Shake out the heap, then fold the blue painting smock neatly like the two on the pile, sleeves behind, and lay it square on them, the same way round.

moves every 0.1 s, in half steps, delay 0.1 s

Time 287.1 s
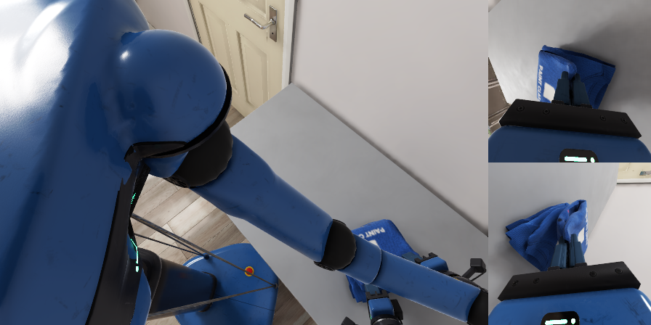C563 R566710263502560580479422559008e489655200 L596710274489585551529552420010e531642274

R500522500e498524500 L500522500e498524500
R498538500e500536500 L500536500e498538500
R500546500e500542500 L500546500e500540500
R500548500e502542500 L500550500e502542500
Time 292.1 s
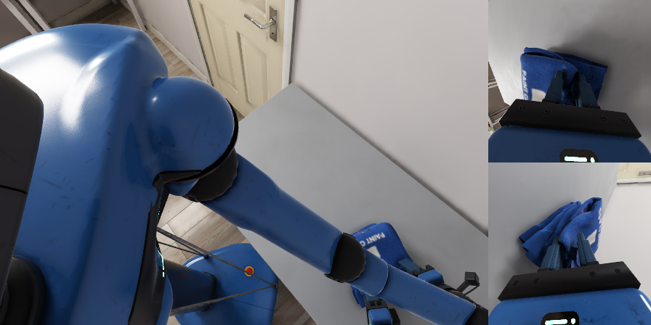C563 R568722258500556583481419555031e491670198 L598723269487582556528557423030e537651268

hold
R500500500
hold
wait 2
R503498493500500500503 L501500496498500498503
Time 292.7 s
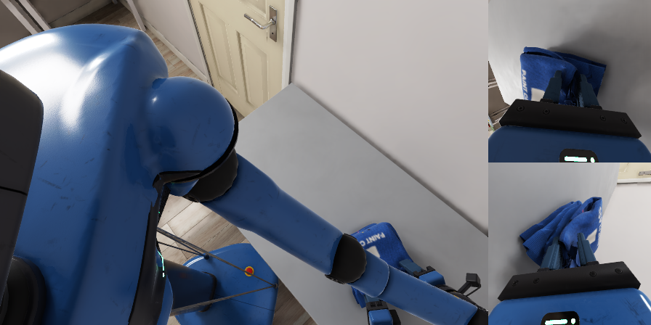C563 R568722258500556583480419555031e491670198 L598722268487582555528557423031e537650268

R506496487500500500505 L504498489495500497504
R507494482 L506498487493500497500
R505494483500500500507 L506498487493500497500
R505496485 L504498487493500497500
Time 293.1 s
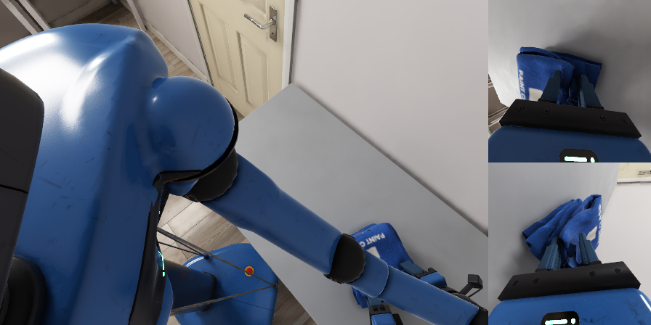C563 R569721255500556583480419555038e491670197 L599722266488584552529553420035e536651268

R507496484 L503500485493500497503
R507496484498500498500 L505500485493500497500
R505496485 L505498485493500497500
R503496485498500498500 L505496485493500497500
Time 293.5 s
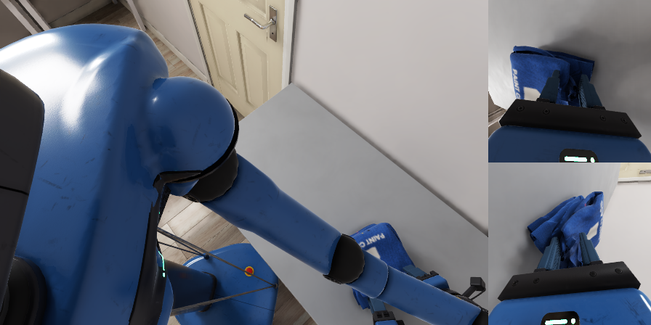C563 R571720251501557582480419556038e492670196 L600722263490587548530549418039e536651268

R505496485 L503498485494500499500
R505498483498500500500 L505498485494500499500
R505498483498500498500 L505498485493500497500
R505498485498500498500 L507496482493500497500
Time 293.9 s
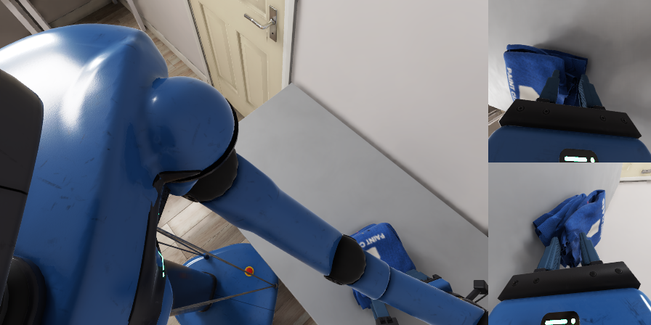C563 R572720248501558582479420557038e493669195 L602721259491589544531544416039e536651267

R504498487 L505498485495500497500
R502498491498500500500 L504498491
hold
hold
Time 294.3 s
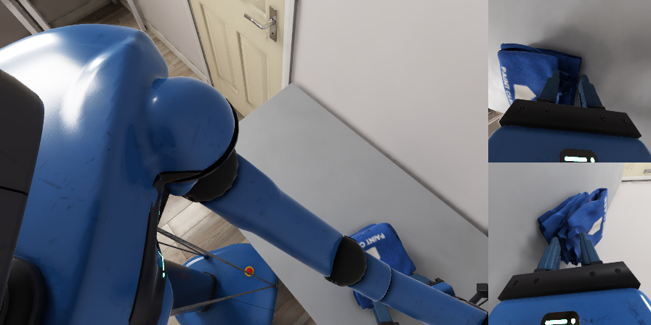C563 R573719245501559581479421558038e493669194 L603721257493591541532541415038e537650267

hold
R500496500 L498496500
R500484500e500482500 L498484500e500482502
R500468500e500466500 L500468500e502464500
R498456500e500460500 L500454500e500458502
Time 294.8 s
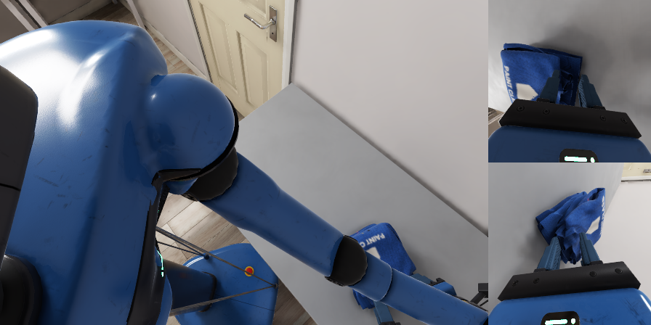C563 R573717245501559581479421558038e493668194 L603719257493591541531541415038e536649267

R498448500e496462501 L498448500e496464503
R498452500e498462500 L500452500498500500500e498462502
R500460500e500460500 L500460500e500460500
R500462500e500460500 L500462500e500460500
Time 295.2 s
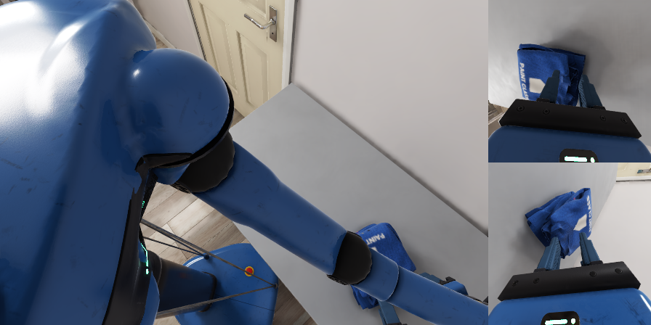C563 R572706245501559581479421558038e493659194 L603708257493591541531541414038e536640267

R500460500e500460500 L500460500e500460500
R500460500e500460500 L500460500e500458500
R500460500e500460500 L498460500e500458500
R498468500e502458500 L498468500e502456498
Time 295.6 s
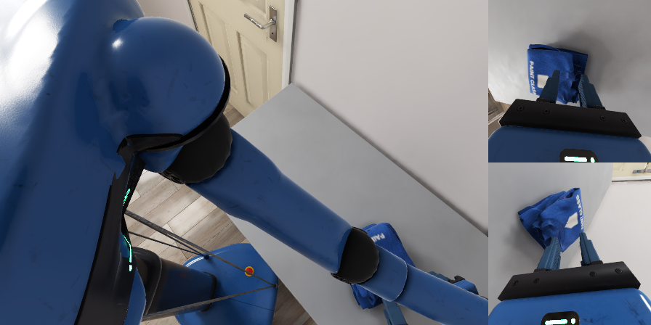C563 R573697245501559581479421558038e493650194 L603699257493591541531541414038e536631267

R498482500e502468500 L498482500e504466497
hold
hold
hold
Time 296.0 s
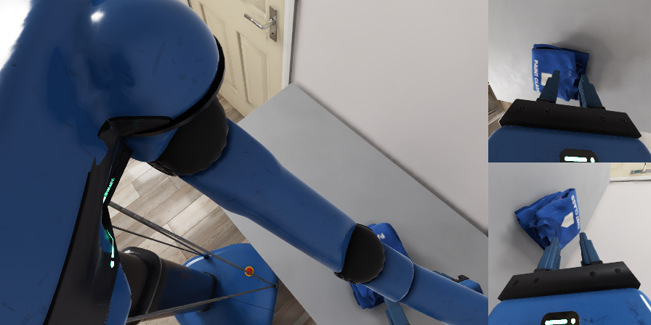C563 R572694245501559581479421558038e493644194 L602696257493591541531541414038e537624267

hold
R498498500500500500509 L498498498500500500509
R491494494498500498500 L492494491499500496500
R483490485495500497517 L485492484497500494517
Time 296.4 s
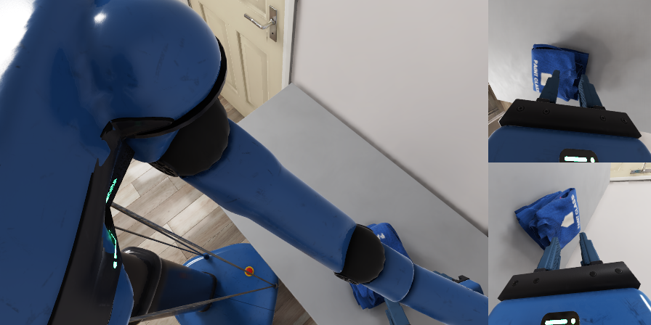C563 R573694245501559581479421558038e493644194 L603696257493591541531541414038e537625267

R478490480493500497500 L482490481495502495500
R478490480493500497508 L482490479495502495513
R480488481496500499500 L482490481495500495500
R480490481494500499507 L482490481495500495508
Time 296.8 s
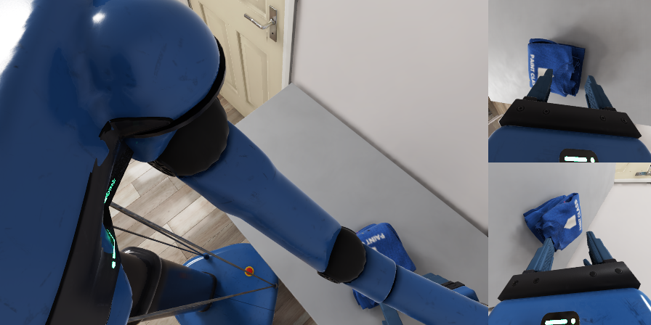C563 R568692241503563578477425562063e487647193 L599694252497593537532536413063e531631267

R480490481493500497500 L484490481495502495500
R478490482495500497508 L484492481495502495508
R480488481496500499500 L482490481495502495500
R480488481494500499508 L482490481495502495508
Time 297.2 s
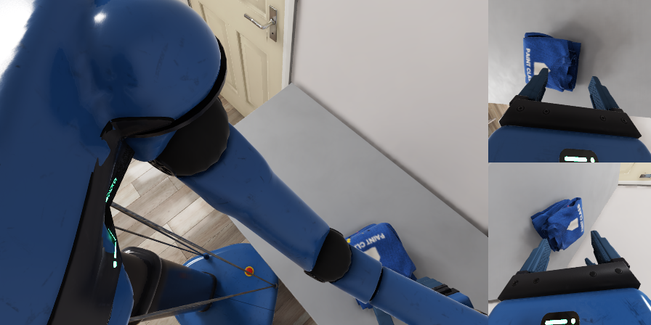C563 R563690237504566575476428565078e481650192 L595692248502594534533531411079e525635268

R478490482493498497500 L482490481495500495500
R478490482493498497507 L482490481497500494507
R480488481493500497500 L484490481497502494500
R483490483 L485492482495502495500
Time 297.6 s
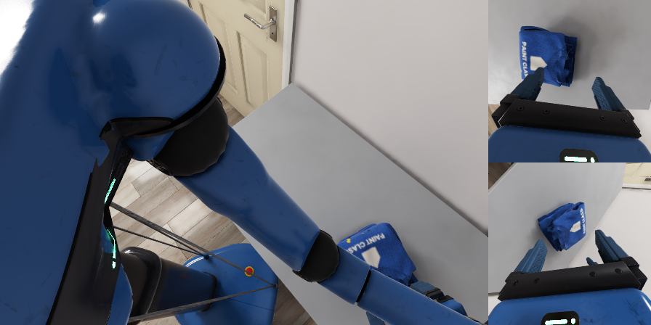C563 R559687232505570572475432568093e477651192 L591690244506595530534527410094e521638268

R488494490498500500500 L490494490
hold
hold
hold
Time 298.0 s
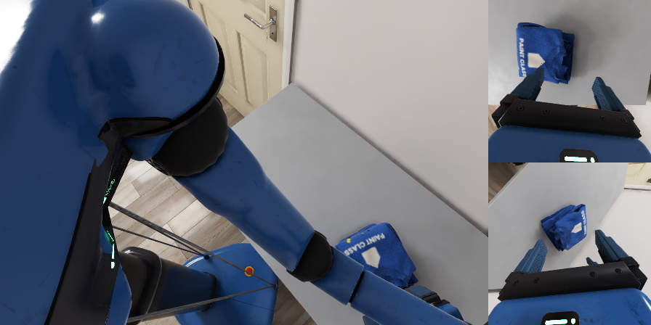C563 R557686230506571570475433570093e474652191 L589689242508595529533524409094e518640268

hold
hold
hold
hold
hold
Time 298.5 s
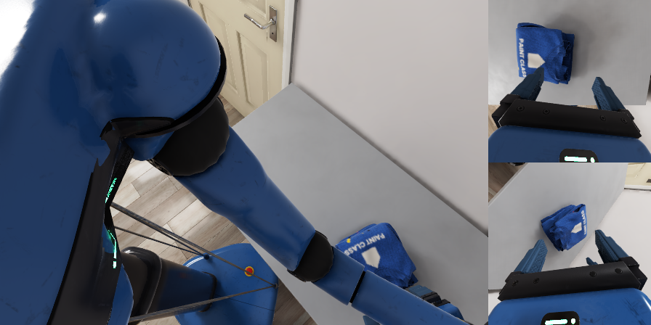C563 R557686231505571571475433569093e474652191 L590689242508596529533524409094e518640268

hold
hold
R500500500
hold
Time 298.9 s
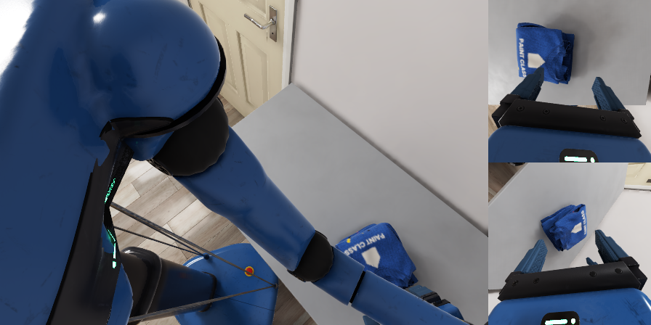C563 R557686231505571571475433569093e474652191 L590689242508595529533524409094e518640268

hold
hold
hold
hold
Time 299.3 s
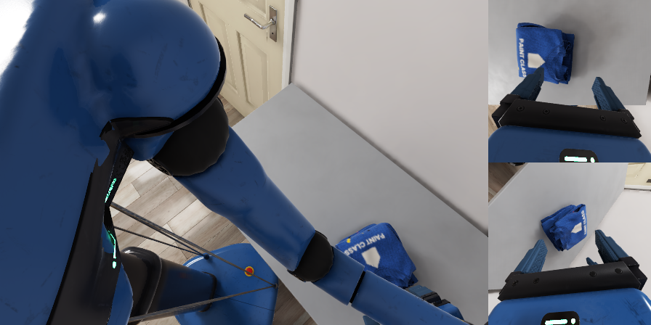C563 R557686230505571571475433569093e474652191 L590689242508595529533524409094e518640268

done
